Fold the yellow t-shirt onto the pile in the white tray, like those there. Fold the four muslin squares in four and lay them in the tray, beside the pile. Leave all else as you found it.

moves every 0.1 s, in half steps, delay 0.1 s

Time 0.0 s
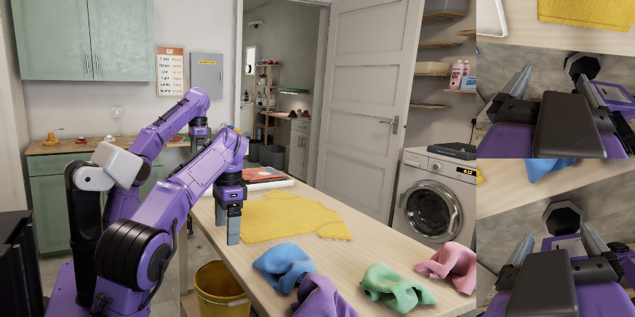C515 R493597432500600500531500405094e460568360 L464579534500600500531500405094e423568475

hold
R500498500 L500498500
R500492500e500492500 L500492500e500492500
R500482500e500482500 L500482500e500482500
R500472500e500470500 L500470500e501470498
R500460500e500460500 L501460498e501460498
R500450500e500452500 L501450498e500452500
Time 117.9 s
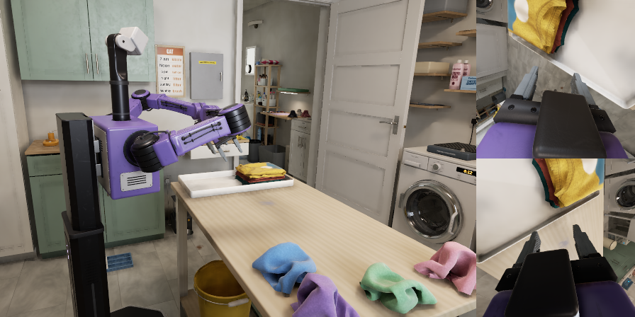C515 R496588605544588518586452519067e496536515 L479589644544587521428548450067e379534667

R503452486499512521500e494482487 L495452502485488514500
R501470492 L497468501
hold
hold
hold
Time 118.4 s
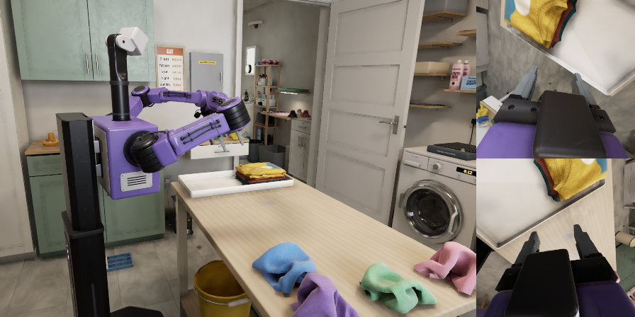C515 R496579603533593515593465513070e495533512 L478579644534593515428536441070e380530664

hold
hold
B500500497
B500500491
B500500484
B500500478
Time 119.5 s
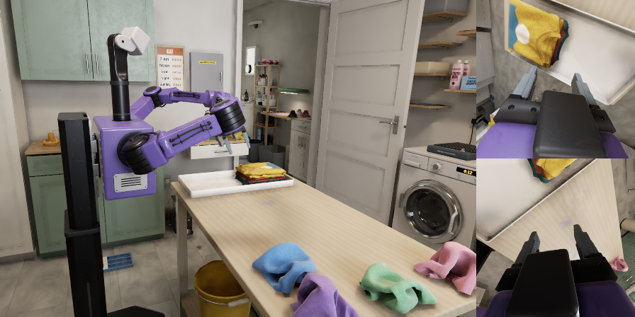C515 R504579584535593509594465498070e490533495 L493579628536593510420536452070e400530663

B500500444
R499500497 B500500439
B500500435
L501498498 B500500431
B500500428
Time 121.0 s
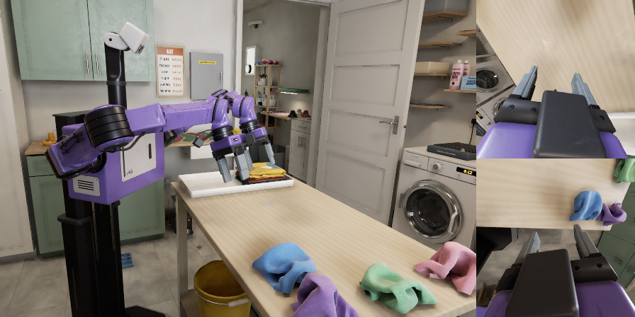C515 R497579481531593481562465430070e426532433 L521579519532593480410536526070e481529615

B500500415
B500500417
B500500419
B500500422
B500500424
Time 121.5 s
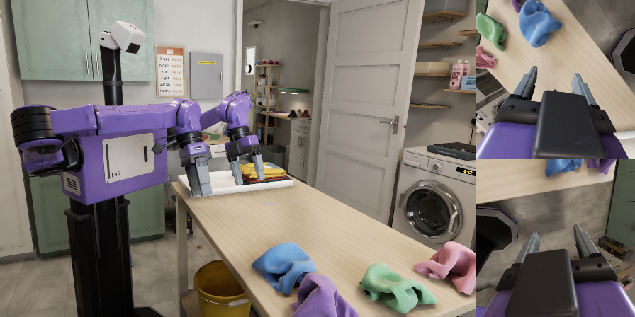C515 R471579447523593472535465413070e383532424 L506579475524593471424536554070e501529574

B500500428
B500500432
B500500436
R501500503 B500500440
B500500446
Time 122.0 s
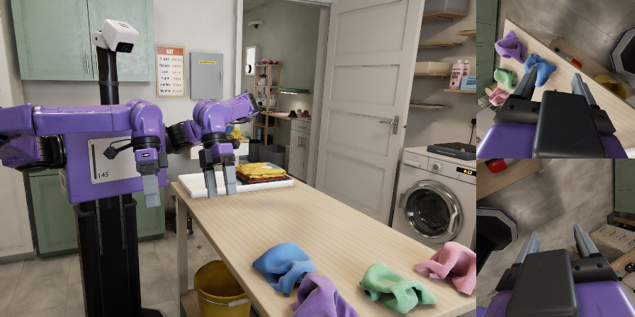C515 R447579429516593467515465408070e359532427 L488579448516593466438536570070e505529549

L502500501 B500500451
B500500456
B500500462
L501498503 B500500468
R502500501500498500500 B500500474
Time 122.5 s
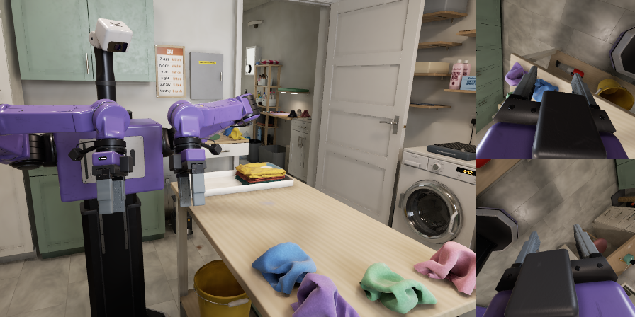C515 R427579420510593465499465406070e340532432 L471579432511593464451536579070e504529528

B500500480
B500500487
R502500501 L502500501 B500500493
B503500498
B511500500
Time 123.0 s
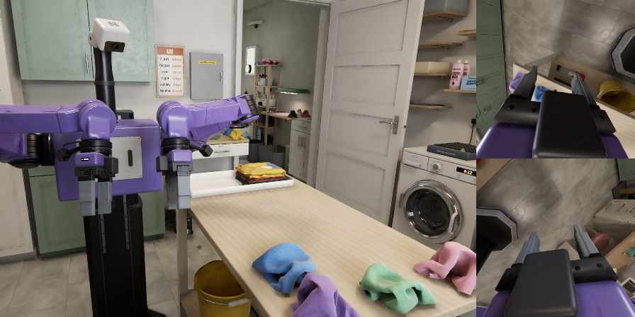C515 R421579418508593464495465407070e333533435 L465579427509593463455536582070e503529519

R503500499 L503502499 B522500500
L504504495502500501500 B534500500
B545500500
B554500501
L501502496 B560500501
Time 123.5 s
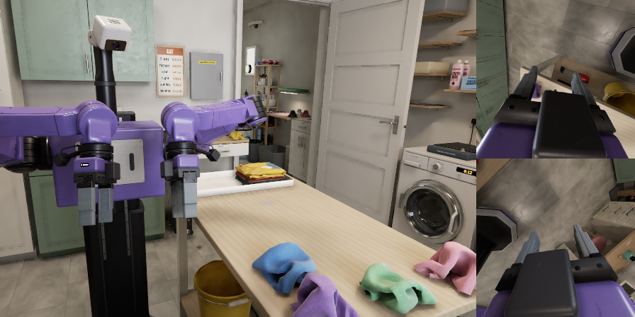C515 R429579400508593464495465407070e340532417 L473579410508593464455536582070e511530501

B564500500
B566500500
B566500500
B564500500
B559500500
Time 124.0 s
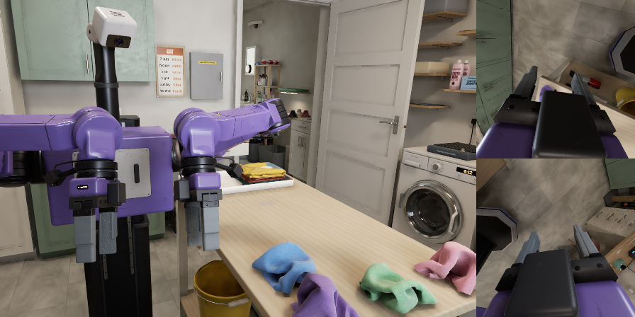C515 R442579367508593465495465406070e354532385 L486579377508593464455536582070e524529470

B551500500
B542500500
B532500500
B520500500
B509500500
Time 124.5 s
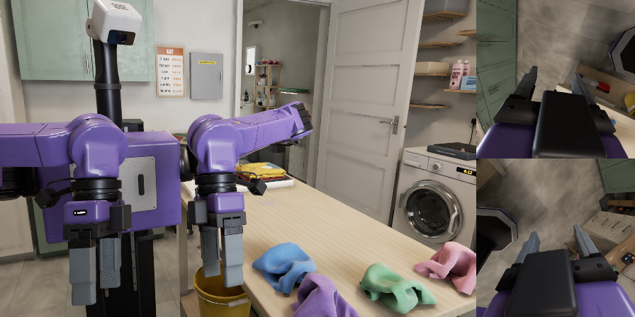C515 R450579349508593465495465406070e361532368 L494580359508593464455536582070e531529452

B502500503
B499500509
B499500517
B500500525
B500500532
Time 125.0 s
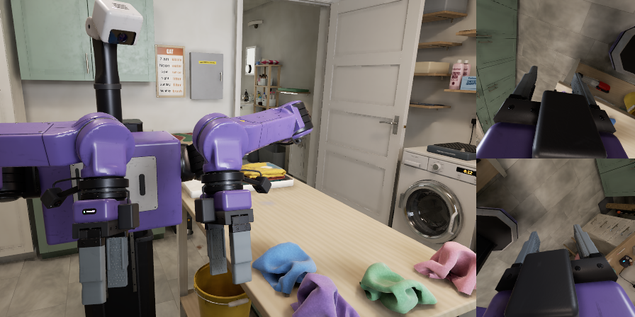C515 R455579350510593465499465406070e366532364 L499579362510593464451536580070e533529456

R502500501 B500500538
L501498503 B500500544
R501498504 L501498504 B500500550
B500500555
B500500560
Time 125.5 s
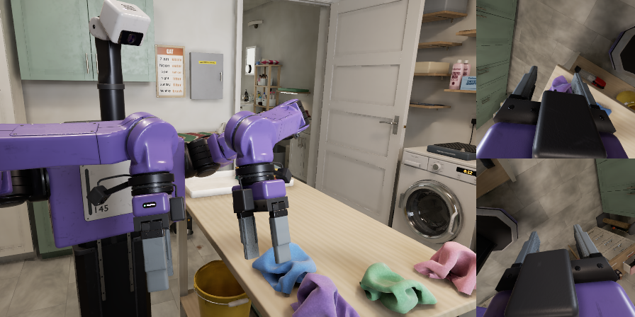C515 R475579360516593467515465408070e385532358 L516579379516593466439536570070e534529477

R502500501 B500500565
B500500570
L499500502 B500500574
B500500578
L501500503 B500500581
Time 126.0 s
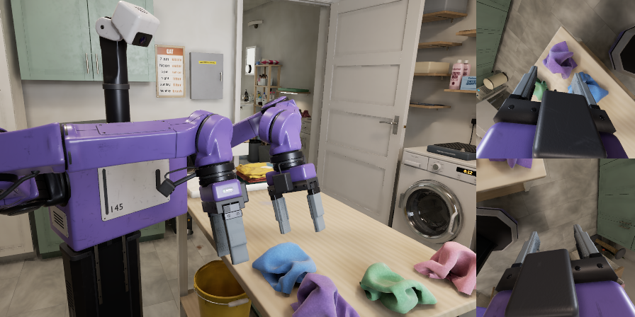C515 R500579378523593472536465413070e409532355 L535579406523593471424536554070e530530502

B500500583
B500500584
R499500502 B500500586
B500500587
B500500587
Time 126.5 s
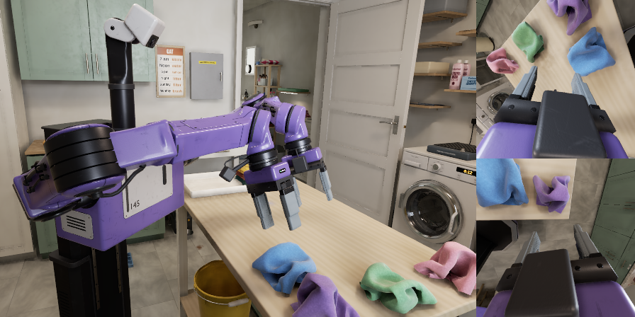C515 R524579410530593480561465429070e445532360 L549579447531593480411536528070e516530537

B500500586
B500500585
B500500583
B500500580
B500500578
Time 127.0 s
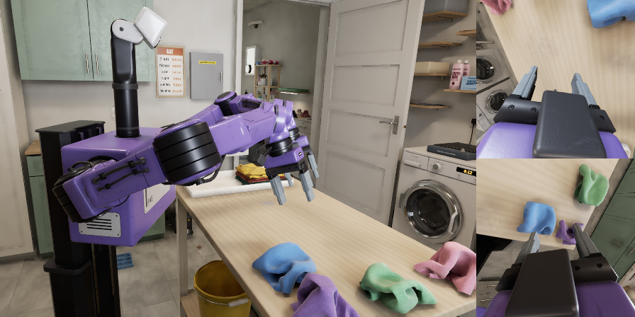C515 R539579452535593491581465453070e483532381 L549579496536593491407536496070e484530571

B500500574
B500500570
B500500566
B500500561
L501500498 B500500556
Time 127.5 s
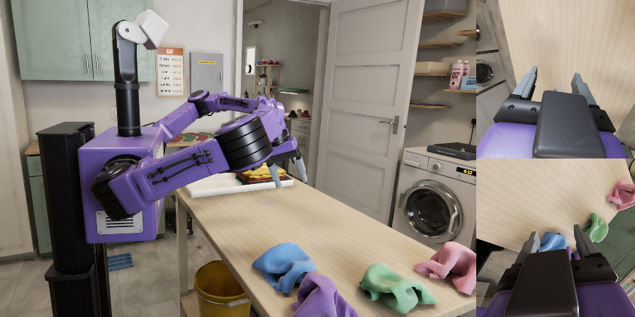C515 R540579485536593501590465476070e504532402 L539579530537593501411536473070e457530586

R501498498 B500500550
B500500544
B500500537
R501500496 L501498496 B500500531
B500500524
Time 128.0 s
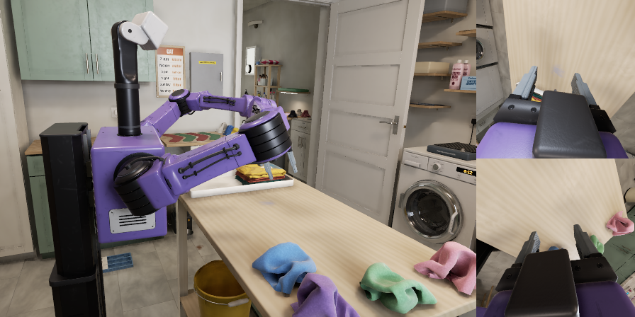C515 R536579505536593506593465490070e514532417 L528579549537593506416536459070e438530592

B500500517
L501500496 B500500510
hold
R501500498 L501500498
hold
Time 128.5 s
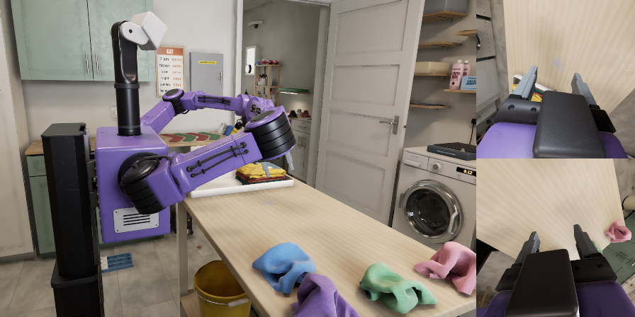C515 R535579509536593508593465493070e516532421 L526579553536593508417536456070e435529592

hold
hold
R496504482499494502500 L496500501497500501500
R491510459496488505500 L489500501493500502497
R483518426493478508500 L481498500486502504500
R476524403490470511500e501532403 L475498500481502506496
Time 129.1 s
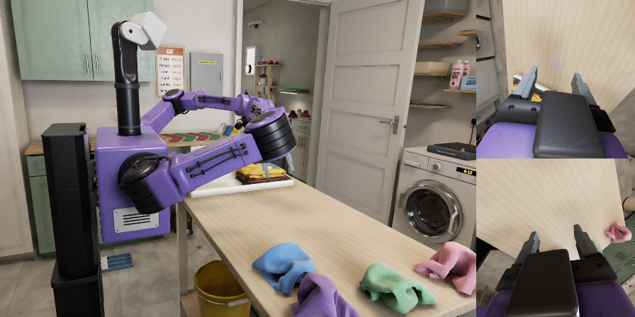C515 R534580505534594508594466497070e516533415 L525579553536593506417535456067e433530593

R473530389489464513500 L470498500478502509500
R470536384488460515500 L468500502478502509500
R472540385487458514500 L470500502477502511500
R472542391487458514500 L470500502475502511496
R471542399486458516500e474546411 L470500502475502511500
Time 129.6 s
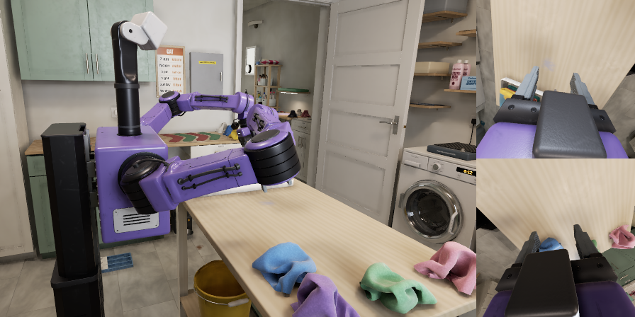C515 R529586483524597509594475523070e513542393 L519579553530595491415523453061e428533597

R470544407486458516500e472546421 L469500504476502509500
R472548416487458514500e472546429 L469500504475504506500
R472552421489458513500e469546436 L471500505475506504495
R471558424490456511500 L471500505474508502500
R470562428490456509500 L468500506475508500500
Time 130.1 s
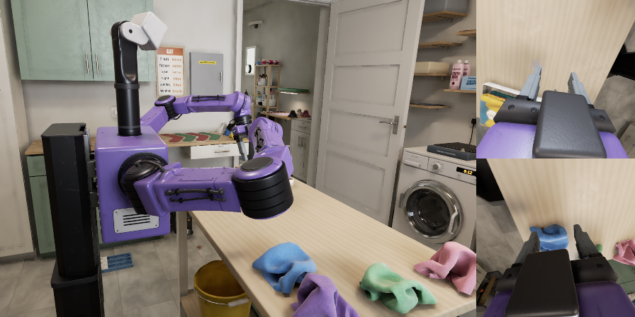C515 R524595467513599506586485549070e509549381 L514579553526594476413511452056e424537601

R470564433490456509500 L468500506475508498500
R471566437490456509500 L469500504475510498496
R475566445492456510500 L473500505473510497500
R478566454493456508500 L477500505473510497500
R483568464493458508500 L484500505476508496500
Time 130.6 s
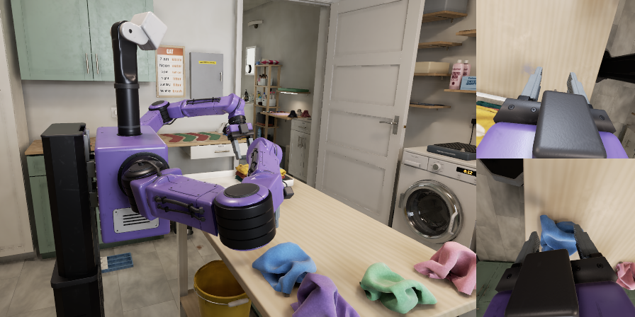C515 R518609453504600503565495576070e500559368 L507579555525587457410504456052e415544605

R489570475494464506500 L489500502478508497500
R493578485496476505500 L493500502480506495500
R497580490 L497500501484504497500
R498574495 L500500500487502495500
R499558497 L500500500491500497500
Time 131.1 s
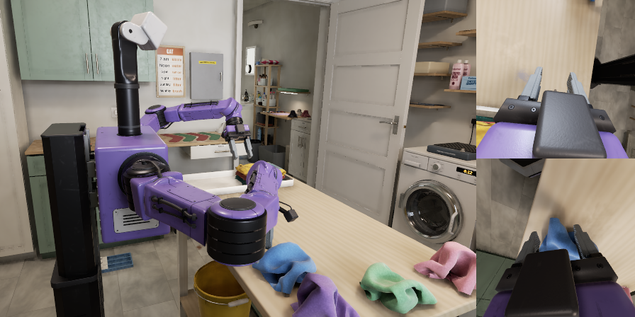C515 R516622449500600500550500587070e498562367 L505579555525580445408500460052e412548606

R498536499
R498518499
hold
hold
hold
